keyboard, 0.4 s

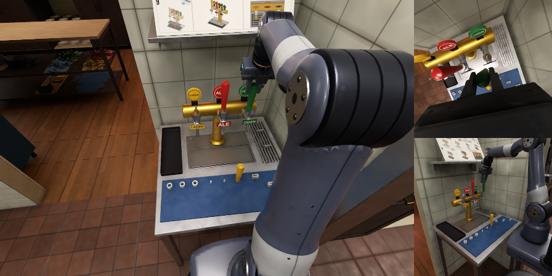R 160 368 568, -1 95 31, 100 0 4, 29. Base. Head -8 47. Camera 756, 0 74 68, 100 0 0

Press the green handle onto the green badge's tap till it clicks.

> d14 r28 w39 e1 x8
